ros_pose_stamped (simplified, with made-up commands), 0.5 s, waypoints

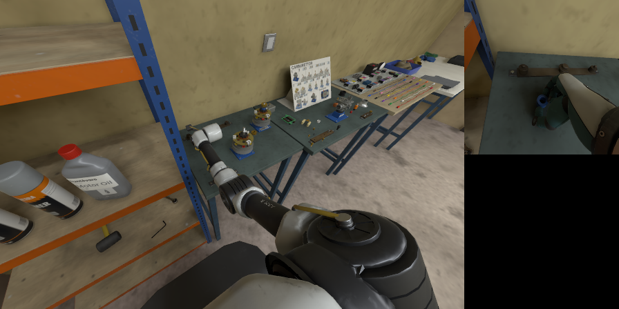R 702 -231 0, 18 33 -93, 86 -51 -1, 16, tips 17 25 107, 17 68 108, 6 44 74, -10 40 66, -21 39 60. Base. Head -31 46. Camera 76 -45 611, 57 -36 -73, -52 -85 1
pose: {position: {x: 0.7019, y: -0.2311, z: -0.0003}, orientation: {x: -0.852, y: -0.487, z: -0.165, w: 0.099}}
gripper: {position: 0.0160}
thumb: {thumb_x: 0.0175, thumb_y: 0.0250, thumb_z: 0.1065}
index: {index_x: 0.0173, index_y: 0.0684, index_z: 0.1080}
middle: {middle_x: 0.0063, middle_y: 0.0435, middle_z: 0.0742}
ring: {ring_x: -0.0096, ring_y: 0.0403, ring_z: 0.0658}
little: {little_x: -0.0214, little_y: 0.0391, little_z: 0.0596}
base: {forward: 0.0000, left: 0.0000, turn_left: 0.000}
head: {pan: -0.549, tilt: 0.798}

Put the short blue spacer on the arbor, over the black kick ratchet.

pose: {position: {x: 0.7017, y: -0.2313, z: 0.0000}, orientation: {x: -0.852, y: -0.487, z: -0.165, w: 0.099}}
gripper: {position: 0.0084}
thumb: {thumb_x: 0.0175, thumb_y: 0.0287, thumb_z: 0.1066}
index: {index_x: 0.0179, index_y: 0.0608, index_z: 0.1080}
middle: {middle_x: 0.0063, middle_y: 0.0436, middle_z: 0.0741}
ring: {ring_x: -0.0096, ring_y: 0.0404, ring_z: 0.0658}
little: {little_x: -0.0206, little_y: 0.0391, little_z: 0.0590}
base: {forward: -0.0001, left: 0.0001, turn_left: 0.000}
